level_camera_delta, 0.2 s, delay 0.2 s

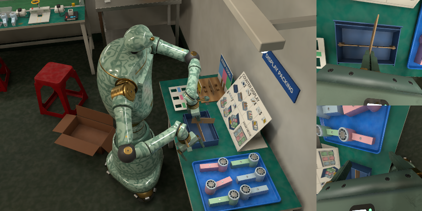R 165 1367 991, 42 91 -1, -80 37 -48, 110. L 213 1367 1237, 29 96 1, 2 0 -100, 2. Base. Camera 1489, -2 71 70, 100 2 0

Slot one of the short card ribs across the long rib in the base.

R500500500500500500500 L493515458500483501498 B500500500
